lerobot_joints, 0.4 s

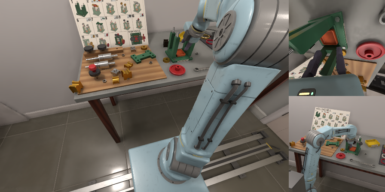R joints 31 9 5 94 -9 69 -137, 505 -188 86, 35 1 -94, -93 4 -35, 41. Torso joints 195. Base. Camera 14 166 376, 61 -16 -78, -25 -97 0
{"j1.pos": 30.7, "j2.pos": 8.5, "j3.pos": 4.6, "j4.pos": 94.5, "j5.pos": -8.8, "j6.pos": 69.3, "j7.pos": -136.9, "grip.pos": 57, "t1.pos": 194.5, "forward.pos": 0.0, "left.pos": 0.0, "turn_left.pos": 0.0}

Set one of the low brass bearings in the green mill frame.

{"j1.pos": 26.8, "j2.pos": 7.2, "j3.pos": 3.3, "j4.pos": 84.0, "j5.pos": -19.5, "j6.pos": 98.3, "j7.pos": -114.5, "grip.pos": 57, "t1.pos": 194.5, "forward.pos": 0.0, "left.pos": 0.0, "turn_left.pos": 0.0}
